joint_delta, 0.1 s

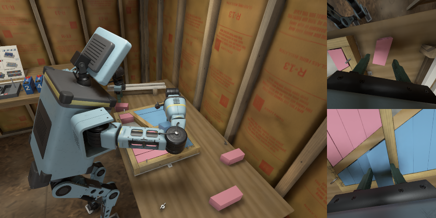R joints 111 46 -77 105 88 -100 73, 502 -234 102, 0 -1 -100, 26 97 -1, 49. L joints 117 51 -84 130 94 -95 41, 384 195 99, 0 0 -100, 62 79 0, 63. Torso joints 403. Base. Camera -98 -868 843, 52 61 -59, 78 -63 4

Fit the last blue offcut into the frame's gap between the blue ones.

R492500497499493507498497 L500499500498500500499500 B500500500
